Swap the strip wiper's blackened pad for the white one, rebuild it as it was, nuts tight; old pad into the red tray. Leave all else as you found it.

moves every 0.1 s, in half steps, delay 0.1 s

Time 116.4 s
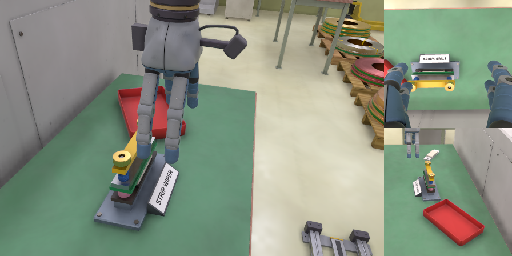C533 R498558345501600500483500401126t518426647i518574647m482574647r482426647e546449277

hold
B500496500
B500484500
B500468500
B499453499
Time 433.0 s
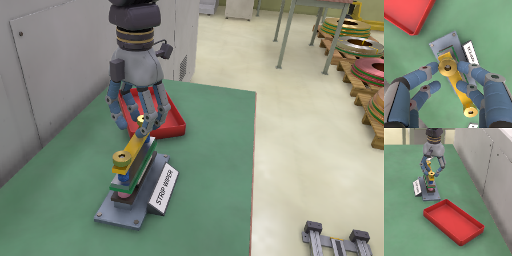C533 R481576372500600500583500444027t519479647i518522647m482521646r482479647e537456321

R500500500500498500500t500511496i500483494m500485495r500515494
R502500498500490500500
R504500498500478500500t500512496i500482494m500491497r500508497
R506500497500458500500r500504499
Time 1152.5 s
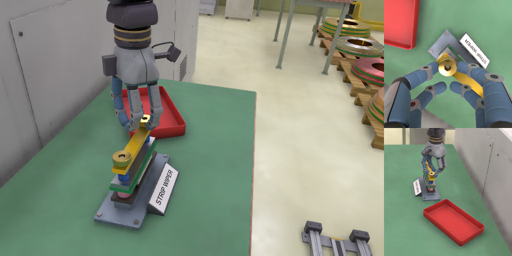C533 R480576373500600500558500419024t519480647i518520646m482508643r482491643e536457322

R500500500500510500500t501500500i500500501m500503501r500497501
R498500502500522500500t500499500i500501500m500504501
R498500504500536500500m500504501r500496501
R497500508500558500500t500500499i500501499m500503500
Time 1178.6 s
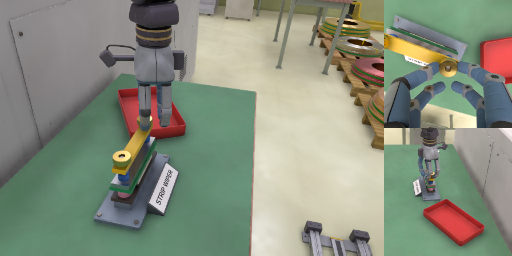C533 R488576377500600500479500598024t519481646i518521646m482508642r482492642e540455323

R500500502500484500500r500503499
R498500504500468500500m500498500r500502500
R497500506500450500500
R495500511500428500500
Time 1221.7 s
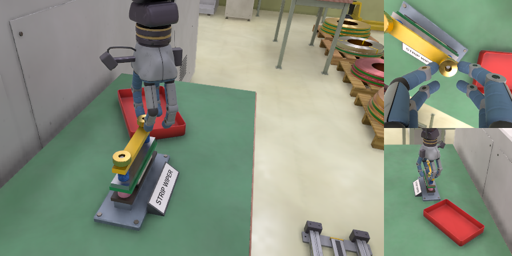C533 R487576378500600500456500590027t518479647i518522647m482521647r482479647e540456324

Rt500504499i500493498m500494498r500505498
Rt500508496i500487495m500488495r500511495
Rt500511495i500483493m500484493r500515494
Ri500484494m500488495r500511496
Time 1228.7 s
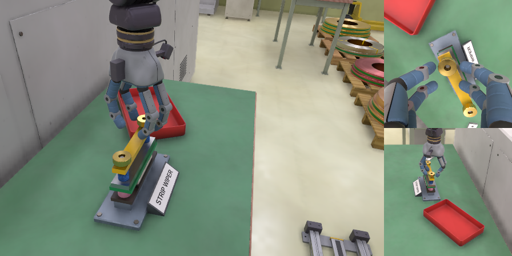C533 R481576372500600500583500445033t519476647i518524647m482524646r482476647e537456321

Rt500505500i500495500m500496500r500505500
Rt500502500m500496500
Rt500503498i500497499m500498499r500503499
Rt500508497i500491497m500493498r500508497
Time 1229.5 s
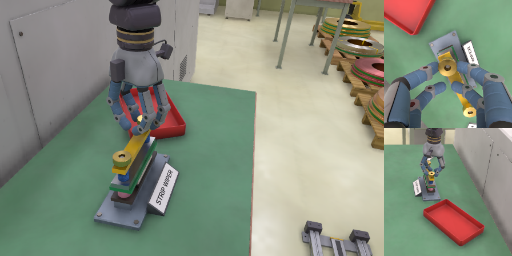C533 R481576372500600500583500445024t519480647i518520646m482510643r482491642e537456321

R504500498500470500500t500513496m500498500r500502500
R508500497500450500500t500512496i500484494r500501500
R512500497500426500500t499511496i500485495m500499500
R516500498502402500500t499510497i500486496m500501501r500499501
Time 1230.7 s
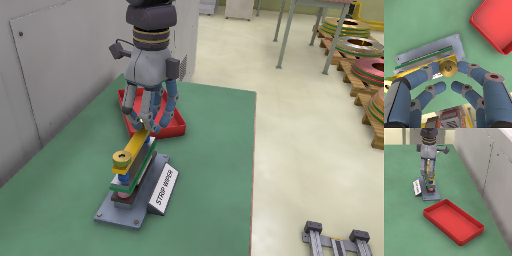C533 R487576374500600500539500592024t519481646i518521647m482512644r482489644e540455322

R500500518502382500500t500510497i500484495m500496499r500504499
R500500516500382500500i500484494m500496498
R492500515500380500500r500503499
R489500513502380500500i500486495m500500499r500500499
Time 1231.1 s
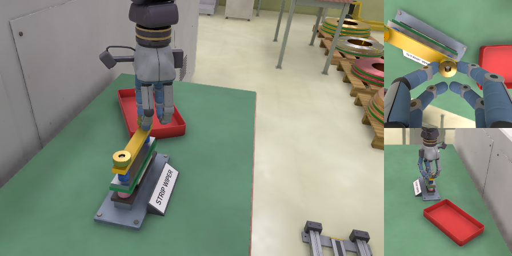C533 R487576378500600500449500586024t520481646i518520647m482508642r482493643e539456324

R487500512502380500500t499508498i500488496m500503501r500497501
R483500508500380500500t499507498i501490497m500504502r500496502
R483498508500382500500t499506498i501491497m500504502r500496502
R482500502502382500500t499505498i501493498m500505502r500495502
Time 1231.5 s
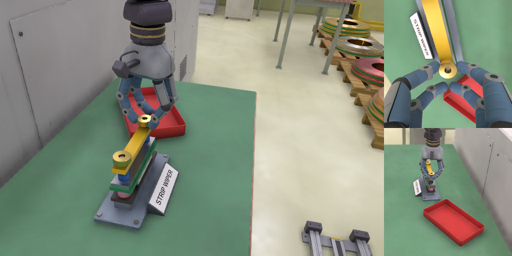C533 R484576380500600500405500530024t520480647i518520646m482510643r482491643e538457325

R482498498502380502500i501493498
R483500496500380502500t499506498i501493498
R485500490500382500500t499507498i501493498m500501500
R484500488502382500500t499509497i501489496m500497498r500504498
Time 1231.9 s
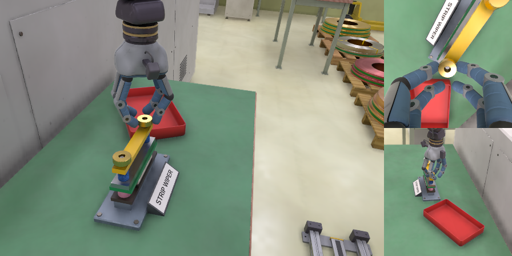C533 R481576379500600500419500442025t519479647i518520646m482514645r482487645e536458326

R490500483502382500500t499506498i501492498m500499500r500501500
R490498485502382502500t499507498i501493498
R496500482500380502500t499509497i501491497m500499500r500501499
R500500482500380500500t500507498i501493498m500501500r500499500
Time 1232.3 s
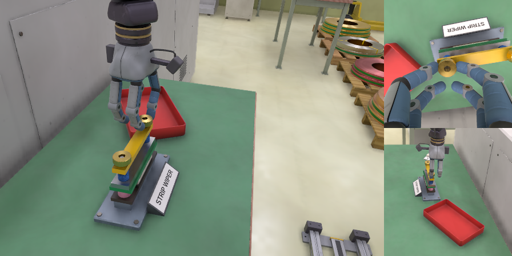C533 R479576377500600500477500403025t519479647i518520646m482513644r482488645e535458324

R502500484500394500500t500508498i501492498m500500499r500500499
R504500485500416500500i501491497
R505500491500446500500t499509497i501490496m500498499r500502499
R502500496500474500500i501490497m500498500r500502500
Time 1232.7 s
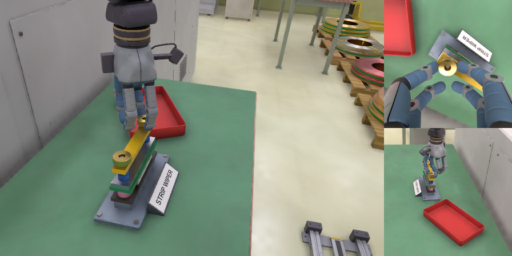C533 R479576373500600500553500415025t519479647i518520646m482513644r482488644e536457322

Rt499510496i501489496m500497499r500503499
Rt499511496i501487496m500496499r500504499
Rt500512496i501486495m500495498r500504498
R500500500500502500500t500506499i501493498m500499500r500501500
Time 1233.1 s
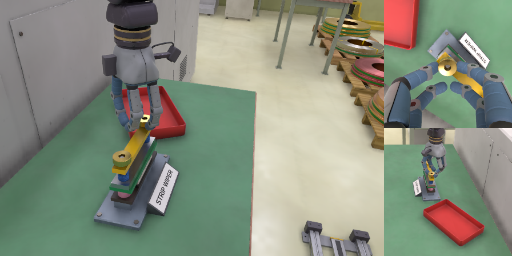C533 R480576373500600500558500418024t519480647i518520646m482509643r482492643e536457322

R500500500500508500500t500499500i500500501m500502501r500498501
R498500502500520500500i500501500m500504501r500497501
R496500504500536500500t500499500m500504501r500496501
R497500508500560500500i500501499m500503500
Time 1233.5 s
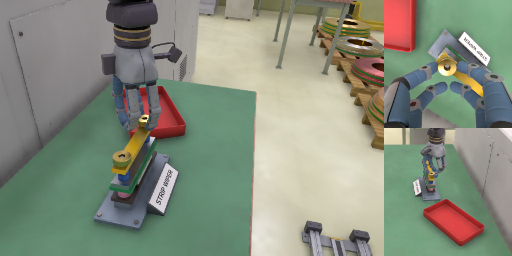C533 R479576374500600500546500411028t519478647i518521647m482511643r482490643e536457323

R497500512500588500500t500499499i500501499m500503500r500497500
R500500516500608500500t500496500i500505500m500506501r500494501
R502500518498616500500t500493499i500507500m500512502r500487502
R504500518498616500500i500506501m500512503r500487503
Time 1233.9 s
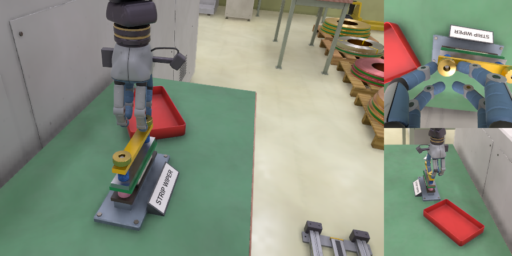C533 R479576376500600500489500401033t519475647i518524646m482515644r482486644e535458324

R508502517498616500500t500498499i500503500m500510502r500489502
R512500513500616498500t500501500
R514500513500618498500r500496500
R515500508500618500500
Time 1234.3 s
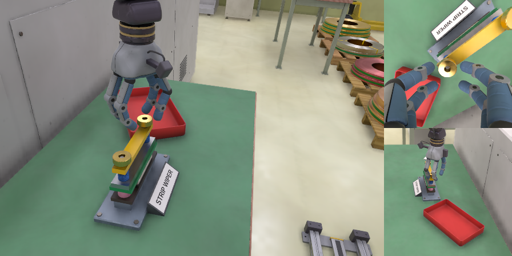C533 R481576379500600500420500440040t519472646i518528646m482527646r482474646e536458325

R517500506498618500500
R518500500498616500500
R518502498498616500500
R517500494500616500500
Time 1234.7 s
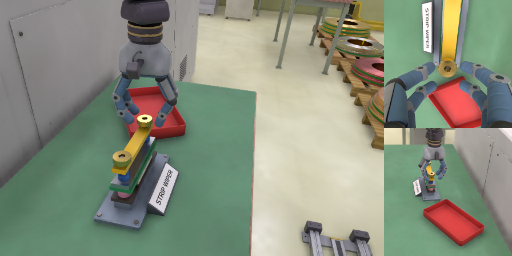C533 R485576380500600500404500528040t519472647i518528646m482527646r482472646e538457325

R515500492500618500500
R513500488500618500500
R508500485498618500500m500501500
R506500485498592500500
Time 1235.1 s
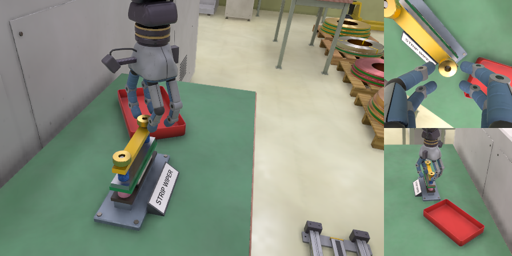C533 R487576378500600500455500589040t519472647i518528646m482527646r482472646e540456324

R503500494500548500500
hold
hold
hold
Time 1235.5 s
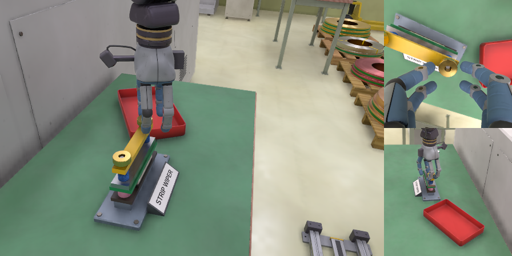C533 R488576377500600500475499597040t519472647i518528646m482528646r482472646e540455323

Rt500503500i500497500m500498500r500503500
Rt500505500i500494500m500494500r500506500
Ri500491500m500491500r500509500
Rt500505500i500496500m500496500r500504500
Rt500505500i500496500m500496500r500504500
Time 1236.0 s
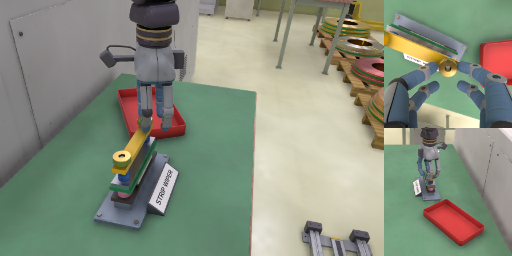C533 R488576377500600501475499597029t519477647i518522646m482521646r482479646e540455323

Rt500501500i500499500m500499500r500501500
Rt500504498i500492498m500493498r500507498
Rt500508497i500486495m500488496r500512496
Rt500511496i500483494m500485495r500515495
Rm500490496r500510496
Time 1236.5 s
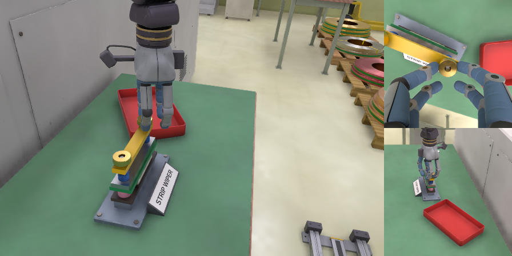C533 R488576377500600501475499597025t519480646i518521646m482513644r482487644e540455323

R500498500500496500500t500511496i500482494m500493498r500507498
R500498502500486500500
R498500504500468500500
R497500506500448500500
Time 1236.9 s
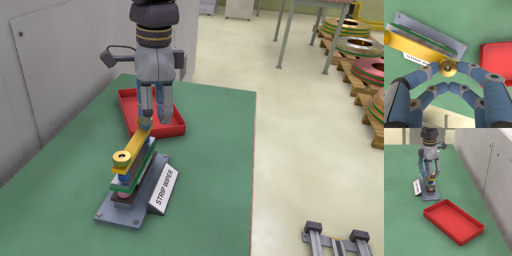C533 R488576377500600500469499595024t519480646i518521646m482507642r482493642e540456323

R495498509500428500500
R493498511500410500500
R489500511500398500500
R485500508502394500500
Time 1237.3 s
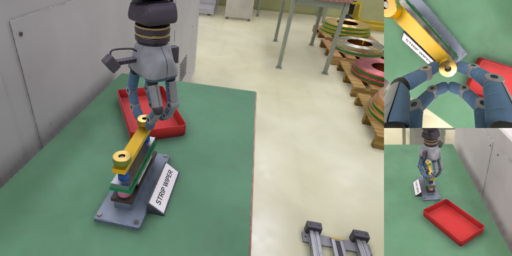C533 R486576379500600500425500566024t520480646i518520646m482507642r482493642e539457325

R485500506502394500500
R487500506502394500500
R484500504500392500500
R484498500500392500500
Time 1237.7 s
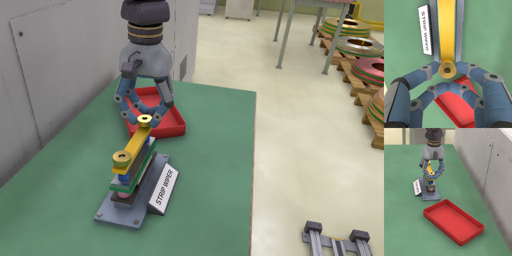C533 R483576380500600500400500498023t520480646i518519646m482507642r482493642e537458326

R484498498502392502500
R485500494502394502500
R487500493502394502500i501485495
R487500491502394500500i501484495
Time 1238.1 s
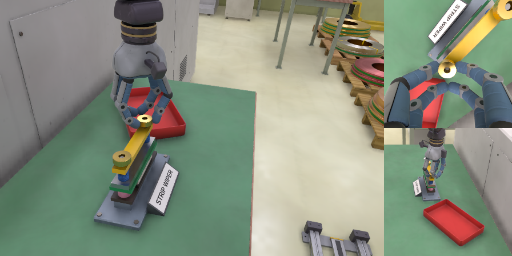C533 R480576379500600500427500431024t520479646i518519646m482507642r482493642e536458325

R490498487502392500500t498512496i501484494
R492500485500392502500i502484494
R498500484500394500500i502484494
R502500484500394500500t499512496i502484494
